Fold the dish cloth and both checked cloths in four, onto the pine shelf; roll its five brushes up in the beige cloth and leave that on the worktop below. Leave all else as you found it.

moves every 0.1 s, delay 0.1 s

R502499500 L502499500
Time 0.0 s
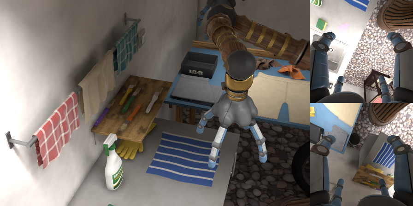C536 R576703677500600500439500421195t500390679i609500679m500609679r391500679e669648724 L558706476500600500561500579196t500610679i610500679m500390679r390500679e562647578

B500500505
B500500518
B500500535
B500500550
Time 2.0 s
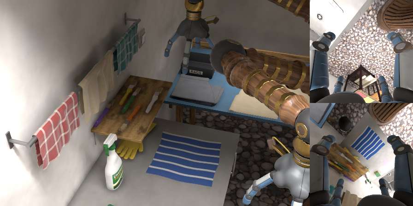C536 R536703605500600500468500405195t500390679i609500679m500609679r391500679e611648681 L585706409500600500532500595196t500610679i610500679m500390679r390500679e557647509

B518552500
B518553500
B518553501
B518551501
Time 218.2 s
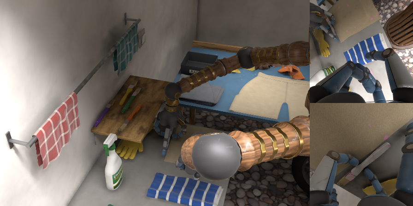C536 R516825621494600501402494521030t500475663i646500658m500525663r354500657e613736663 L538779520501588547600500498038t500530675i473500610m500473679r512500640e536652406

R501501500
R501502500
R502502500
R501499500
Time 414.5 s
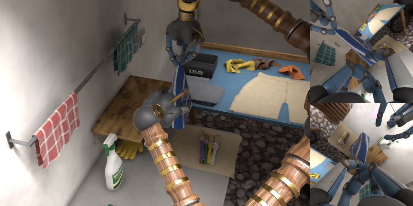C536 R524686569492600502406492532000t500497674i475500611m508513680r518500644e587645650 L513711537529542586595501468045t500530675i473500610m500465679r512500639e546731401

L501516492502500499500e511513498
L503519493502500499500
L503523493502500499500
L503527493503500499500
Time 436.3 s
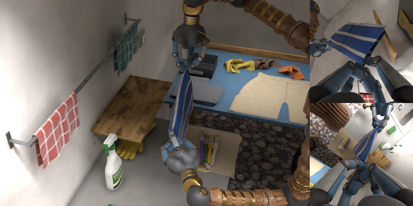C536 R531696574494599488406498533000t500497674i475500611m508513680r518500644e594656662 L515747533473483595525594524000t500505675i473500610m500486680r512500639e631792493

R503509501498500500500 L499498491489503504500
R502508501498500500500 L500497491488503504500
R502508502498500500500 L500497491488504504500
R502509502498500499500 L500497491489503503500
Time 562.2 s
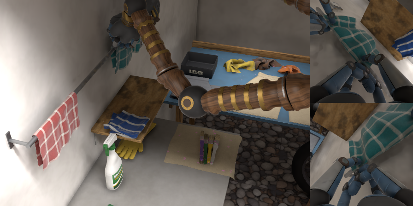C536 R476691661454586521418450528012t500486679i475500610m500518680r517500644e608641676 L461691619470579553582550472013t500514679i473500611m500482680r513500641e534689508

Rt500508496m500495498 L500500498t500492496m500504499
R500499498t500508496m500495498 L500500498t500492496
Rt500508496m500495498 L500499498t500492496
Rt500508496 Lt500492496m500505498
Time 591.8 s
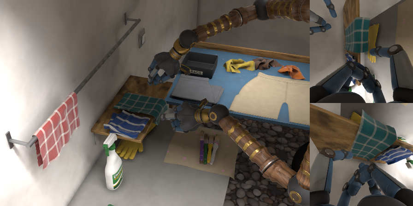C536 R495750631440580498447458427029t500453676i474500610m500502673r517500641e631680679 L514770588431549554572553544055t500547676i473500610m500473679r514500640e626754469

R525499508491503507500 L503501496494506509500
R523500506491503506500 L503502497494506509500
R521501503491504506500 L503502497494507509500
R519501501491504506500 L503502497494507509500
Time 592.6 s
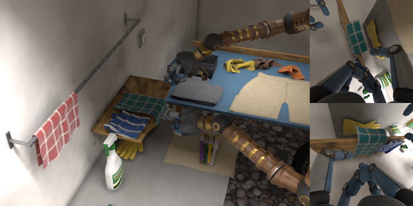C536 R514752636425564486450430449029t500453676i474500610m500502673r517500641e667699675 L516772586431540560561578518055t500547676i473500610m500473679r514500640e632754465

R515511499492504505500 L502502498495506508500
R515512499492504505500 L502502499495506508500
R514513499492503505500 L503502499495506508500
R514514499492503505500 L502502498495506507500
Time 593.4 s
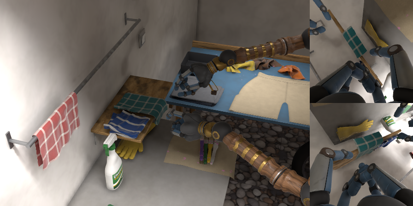C536 R526763636414547481459413473029t500453676i474500610m500502673r517500641e688712663 L518775587433535566541591494055t500547676i473500610m500473679r514500640e635754462

R510514497495502504500 L502502499496505506500
R509514497495502504500 L502502500497504506500
R509514498495502503500 L501502500497504505500
R509513497495502503500 L501502500497504504500
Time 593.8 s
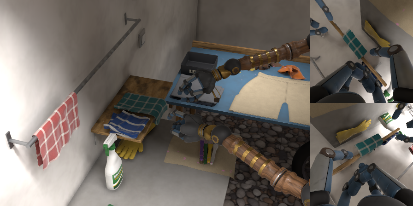C536 R530770636410539481464409482029t500453676i474500610m500502673r517500641e693714660 L518776587435532569532594486055t500547676i473500610m500473679r514500640e634754461

R508512497495502503500 L501501500497504504500
R507511497495502503500 L501501499497503505500
R506510497496502503500 L502501499497503504500
R506509497497501502500 L502501500498503503500
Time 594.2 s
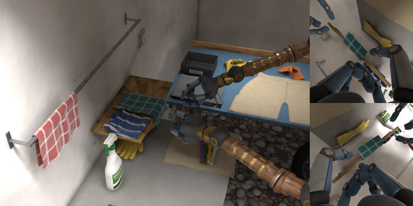C536 R533775635408534481468406491029t500453676i474500610m500502673r517500641e694714660 L519777588437531571524595480055t500547676i473500610m500473679r514500640e634754461

R504505497498501501500 L501500500499502502500
hold
hold
hold
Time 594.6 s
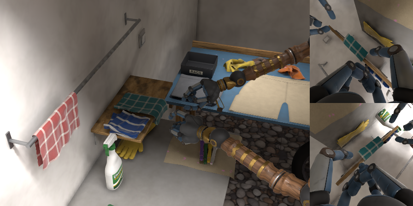C536 R534778635407531482470405494029t500453676i474500610m500502673r517500641e695714659 L519777588438531572521595477055t500547676i473500610m500473679r514500640e633754460

hold
R501499499
Rt500507500m500506501
hold
Rm500506501
Rm500506501
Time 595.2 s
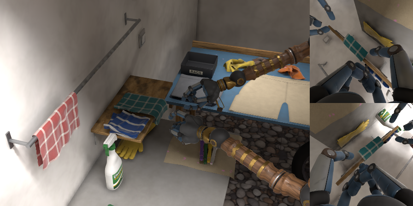C536 R534778635407531482469405494027t500458676i474500610m500505673r517500641e695714659 L519777588438531572521595477055t500547676i473500610m500473679r514500640e633754460

Rm500506501
Rm500506501
Rm500506500
Rm500506500
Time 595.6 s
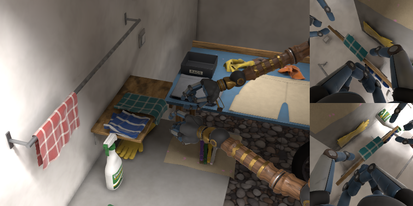C536 R534778635407531482469405494032t500460676i474500610m500511674r517500641e695714659 L519777588438531572521595477055t500547676i473500610m500473679r514500640e633754460

Rm500506500
Rm500508502
Rm500509502
Rm500509503
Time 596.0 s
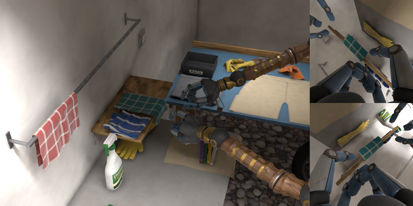C536 R534778635407531482469405494039t500460676i474500610m500518674r517500641e695714659 L519777588438531572521595477055t500547676i473500610m500473679r514500640e633754460

Rm500509502
Rm500510503
Rm500510502
R500499498m500508502
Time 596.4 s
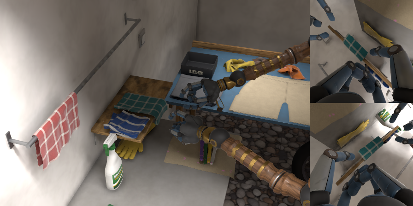C536 R534778635407531482469405494049t500460676i474500610m500529677r517500641e695714659 L519777588438531572521595477055t500547676i473500610m500473679r514500640e633754460

hold
R500499498
hold
hold
R501500499502498502500 L500499497500501502500
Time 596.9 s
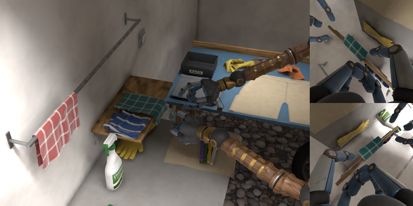C536 R534778635407531482469405494057t500460676i474500610m500537679r517500641e694715659 L519777588438531572521595477055t500547676i473500610m500473679r514500640e633754460

R501500500504497503500 L498500495499502504500
R500501502504497503500 L497501494498503505500
R500502502504497503500 L498501495499504506500
R500502502505496504500 L498502494499504506500
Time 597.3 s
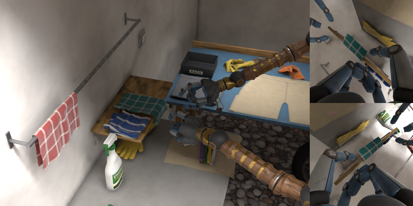C536 R534779635406529480473404489057t500460676i474500610m500537679r517500641e692711663 L518777587438529573515596475055t500547676i473500610m500473679r514500640e633754459

R499501501505495504500 L497501494498504506500
R499501502506495504500 L496501494498505507500
R499501501506495505500 L496501495499505508500
R499501502506495506500 L496502495499505508500
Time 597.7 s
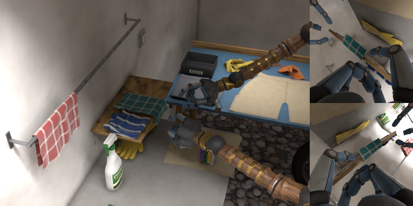C536 R533780637406525475480404480057t500460676i474500610m500537679r517500641e686706669 L516778585441525576504596472055t500547676i473500610m500473679r514500640e632754457

R498502502507495506500 L495502495498506509500
R497502502508494506500 L495501496497506509500
R497502502508494506500 L495502496497506509500
R497502502508494506500 L494502497498507510500
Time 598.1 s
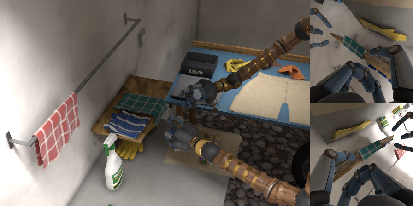C536 R532781638407519470491406468057t500460676i474500610m500537679r517500641e679703672 L514779584444520581489594469055t500547676i473500610m500473679r514500640e628754454

R496502502508494506500 L494502498498507510500
R495502502508493507500 L494501498497507511500
R495502502508493507500 L494501498497507511500
R495501502509493507500 L494502499498507511500
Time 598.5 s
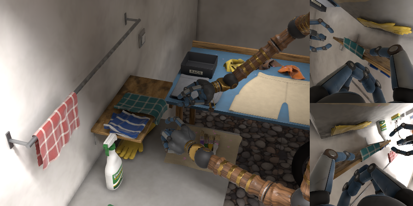C536 R530782639408515464502409458057t500460676i474500610m500537679r517500641e671701674 L512780584449516585474591467055t500547676i473500610m500473679r514500640e624754455

R494501502509493507500 L493502499498507511500
R494501501509493507500 L493501500497507511500
R494501501509494507500 L493502500497507511500
R494501501508494506500 L494501500497507510500
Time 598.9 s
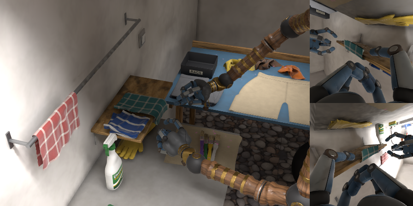C536 R527783640412511454518418446057t500460676i474500610m500537679r517500641e663701674 L508781584458511590453582468055t500547676i473500610m500473679r514500640e621754460

R493501501508493506500 L494501500497506510500
R492501501508494508500e477503496 L493502502498506511500
R491501499508495509500e478507493 L492503503499505511500
R490501497507496509500e480510491 L492502505500505511500
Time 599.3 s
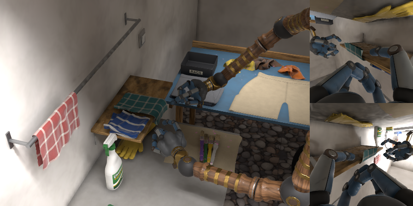C536 R524783641416508447532428438057t500460676i474500610m500537679r517500641e654701673 L505782585465507593437572471055t500547676i473500610m500473679r514500640e618754468

R489501495506496508500 L492501506500505511500
R489501493506496508500 L494501508499504510500
R489500492507496508500 L495501508499504510500
R491501491506497507500 L496501508499504509500
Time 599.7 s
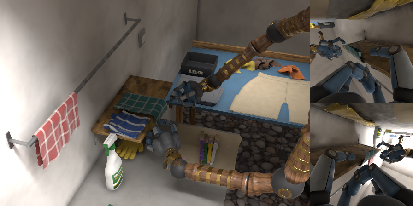C536 R520784640418503442544439435057t500460676i474500610m500537679r517500641e646705670 L502783588471502596425562475055t500547676i473500610m500473679r514500640e613753477

R492499490505497506500 L498500508499503508500
R492499487503498504500 L500500509500502505500
R493499485 L501499511
R493499481 L503499513
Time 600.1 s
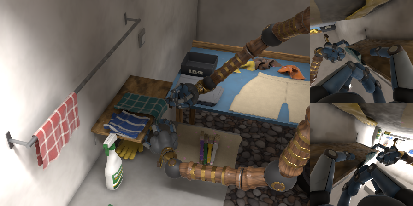C536 R515784636422500438553449432057t500460676i474500610m500537679r517500641e641708666 L500784592475500597416551479055t500547676i473500610m500473679r514500640e609751484

R493498480 L504499513
R493499480501500500500 L505499512
R494499482 L504499511
R497499488 L502499506
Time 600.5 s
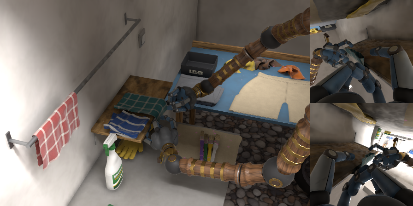C536 R511785628422500438554450432057t500460676i474500610m500537679r517500641e639710665 L502784600476499597416550479055t500547676i473500610m500473679r514500640e608751487

hold
hold
hold
hold
hold
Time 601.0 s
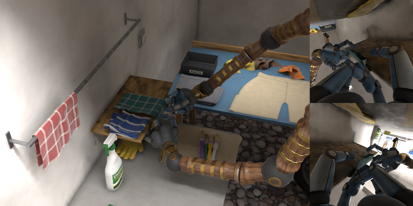C536 R510785625422500438554450432057t500460676i474500610m500537679r517500641e639710664 L502784601476500597416551479055t500547676i473500610m500473679r514500640e608751487

Rt500505505m500494501
hold
Rt500505505m500494501
Rt500505504m500494501
Rt500509501m500494500
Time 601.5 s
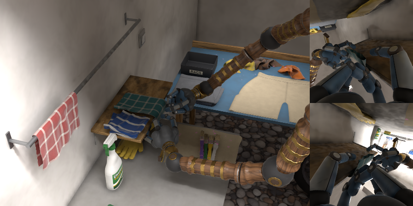C536 R510785625422500438554450432048t500464681i474500610m500532680r517500641e639710664 L502784601476500597416551479055t500547676i473500610m500473679r514500640e608751487

Rt500512499m500494500
Rt500516496m500494500
Rt500517495m500494500
Rt500517493m500493499
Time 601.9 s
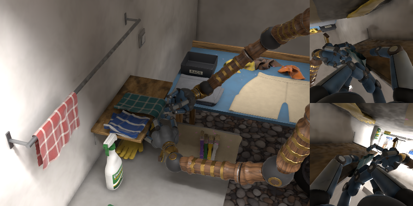C536 R510785625422500438554450432032t500475682i474500610m500526681r517500641e639710664 L502784601476500597416551479055t500547676i473500610m500473679r514500640e608751487

Rt500518492m500491498
Rt500514493m500490497
Rm500490496
Rm500489496
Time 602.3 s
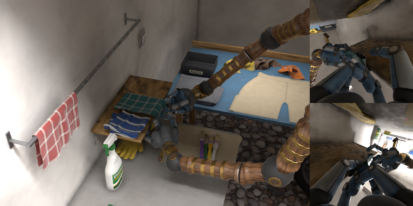C536 R510785625422500438554450432002t500496674i474500610m500518680r517500641e639710664 L502784601476500597416551479055t500547676i473500610m500473679r514500640e608751487

Rm500489495 Lt500490500m500506500
Rm500489495 Lt500495505
Rm500488493 Lt500495505m500506500
Lt500495505m500506500
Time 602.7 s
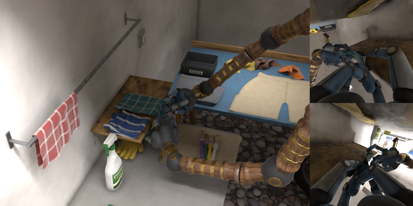C536 R510785625422500438554450432000t500498673i474500610m500516680r517500641e639710664 L502784601476500597416551479049t500543676i473500610m500475679r514500640e608751487

Rm500488494 Lt500495504m500506500
Lt500493503m500506499
Lt500490500m500508498
Lt500486498m500509497
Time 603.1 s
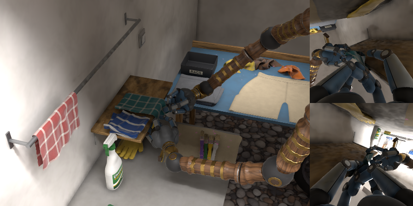C536 R510785625422500438554450432000t500498673i474500610m500516680r517500641e639710664 L502784601476500597416551479035t500537683i473500610m500483679r514500640e608751487

Lt500483496m500509497
Rm500488493 Lt500483494m500509496
Lt500482493m500509496
Lt500482492
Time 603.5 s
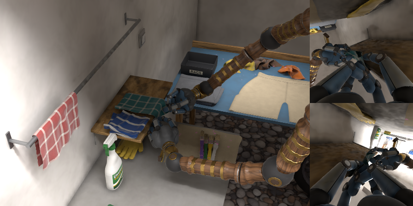C536 R510785625422500438554450432000t500498673i474500610m500516680r517500641e639710664 L502784601476500597416551479010t500521681i473500610m500491676r514500640e608751487

Rm500488494 Lt500484492
Lt500486493
hold
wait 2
Rm500487493
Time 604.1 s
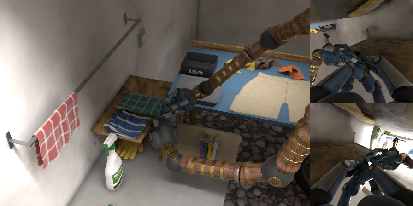C536 R510785625422500438554450432000t500498673i474500610m500516680r517500641e639710664 L502784601476500597416551479000t500511678i473500610m500491677r514500640e608751487

hold
hold
hold
hold
hold
hold
hold
Lt500489493
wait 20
Lt500489493
hold
hold
hold
hold
hold
hold
hold
hold
hold
R503498498498500498500 L504498498500500498500
R505497498496501496500 L507496497501500495500
R507496498495501495500e501494504 L508495496501499493500
R507495498494500495500 L509495497501499492500
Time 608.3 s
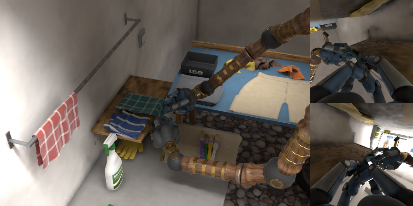C536 R511784625421501439551445434000t500498673i474500610m500516680r517500641e640710665 L504783601475500597419555479000t500510678i473500610m500491677r514500640e609751486

R507494498494500494500 L510495496502499491500
R507494497493501493500 L509494496502500490500
R507493497493501492500 L508493496502500490500
R507493497492500492500 L508492497502499489500
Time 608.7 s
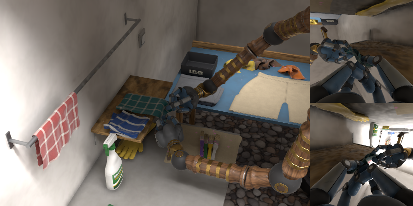C536 R514782624421502439544434440000t500498673i474500610m500516680r517500641e643706668 L507781600475502597428567479000t500510678i473500610m500491677r514500640e612752481

R506491498492501491500 L507491497502498488500
R506490497492502490500 L505489497502498487500
R505488497492502490500 L505487497501498487500
R505486497491502490500 L505486497501498487500t500489493
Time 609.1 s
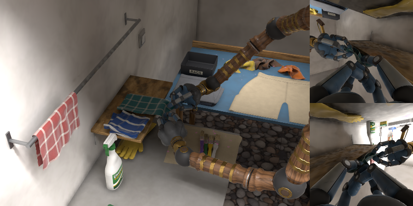C536 R516779624420505440534422447000t500498673i474500610m500516680r517500641e646701672 L509778599473505596441578480000t500510678i473500610m500491677r514500640e615753476

R505485497491502489500 L503484498501498486500
R504485497491502488500e500479512 L503484498501498485500
R503484498492502488500e498477512 L502484498500497486500
R502484498492503489500e498478511 L501485498500497486500
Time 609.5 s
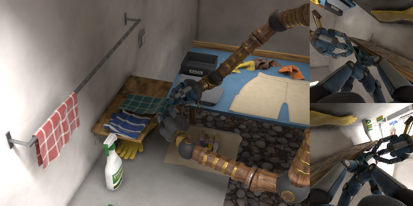C536 R518773623419512442516410460000t500498673i474500610m500516680r517500641e649694677 L511771599471511595463590478000t500510678i473500610m500491677r514500640e617754472

R500485498493504489500e499480509 L500485499499496486500
R498486499494504489500 L499486500498495487500
R497486500494505489500 L497486500498495487500
R496488500495505489500 L495487501498495488500
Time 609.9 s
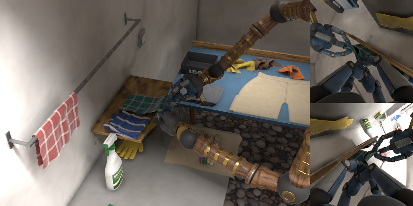C536 R517767623418520446497405470000t500498673i474500610m500516680r517500641e650685681 L510765599468520593484595474000t500510678i473500610m501491677r514500640e617754471

R495488500495505489500 L493487502498495489500
R493488501495504490500 L493489502498496489500
R493489500496504491500 L492490501498496489500
R492490501497504491500 L491490501498496490500
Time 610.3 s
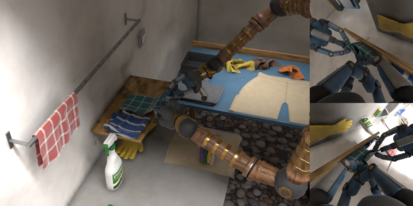C536 R515763624418528449482404478000t500498673i474500610m500516680r517500641e649677684 L507761600466528590501596471000t500510678i473500610m501491677r514500640e616753476

R493491501497504492500 L492491501498496492500
R493492501497503493500 L493492501499496493500
R494493499497503494500 L494493501499497493500
R495493500498502495500 L494494500499498494500
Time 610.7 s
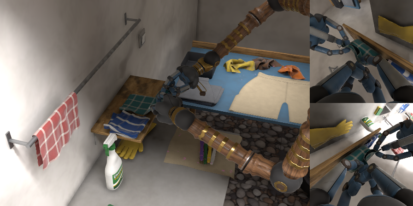C536 R511759625420536452468407485000t500498673i474500610m500516680r517500641e646671685 L503758601465535587517594469000t500510678i473500610m501491677r514500640e613752482

R498496500499501497500 L496495499499498497500
hold
Lt500489493
L502499499
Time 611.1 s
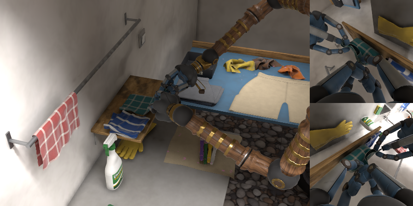C536 R510759626420538453464408487000t500498673i474500610m500516680r517500641e644668686 L501756602465538586521592468000t500510678i473500610m501491677r514500640e612752485

hold
hold
hold
L500500499
hold
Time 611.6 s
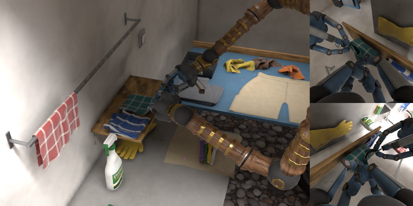C536 R510758626420538453464408487000t500498673i474500610m500516680r517500641e645668686 L502757602465538586521592468000t500510678i473500610m501491677r514500640e612752485

hold
hold
R499497499499501498500 L499497499499500498500
R497495500499502496500 L497496500499499496500
R495494501499503496500 L495495500499497495500
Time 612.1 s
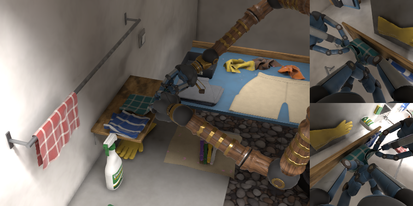C536 R509758626420538453463408488000t500498673i474500610m500516680r517500641e644668686 L501756602465539586522592468000t500510678i473500610m501491677r514500640e611751486

R494495501499503495500 L494495500498497495500
R494495501499503494500 L494495502497497495500
R493494501499503493500 L493495502497497494500
R492494501498504493500 L491495502497496493500
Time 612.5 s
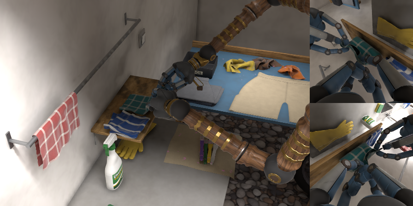C536 R507757627422544456455411491000t500498673i474500610m500516680r517500641e641664686 L498755603465544583531589466000t500510678i473500610m501491677r514500640e609750491

R491494501498504492500 L490495502497496492500
R490495502498504492500 L490496503497496492500
R489496503498504491500 L489497503496496492500
R488497503498505491500 L488497502496495491500
